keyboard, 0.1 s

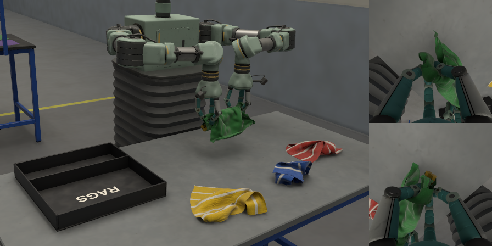R 102 517 1467, 0 100 0, -62 0 78, 10, tips 0 -22 145, 0 2 144, -14 5 144. L 226 510 1571, 0 100 0, 62 0 -78, 6, tips 0 13 147, 0 -4 146, -11 -12 143. Base. Camera 655, 1 34 94, 100 -4 0

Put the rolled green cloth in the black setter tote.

R> z3 L> z13 thumb 0 3 3 index 2 -1 4 middle -2 -1 2
